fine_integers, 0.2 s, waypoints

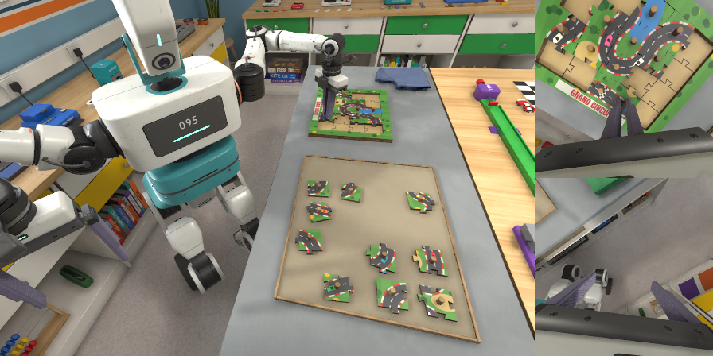R 341 -319 195, 0 0 -100, 0 -100 0, 128. L 86 558 32, 0 0 -100, 99 -11 0, 10. Base. Camera 726 -144 628, -60 36 -71, 58 81 -8
34128,-31872,19498,-31413,-6,0,12800,8619,55831,3151,23435,20914,-42,1048,0,0,0

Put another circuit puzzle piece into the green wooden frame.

34129,-31868,19494,-31415,-6,0,12800,8618,55829,2952,23438,20913,-30,3244,-14,-4,-1
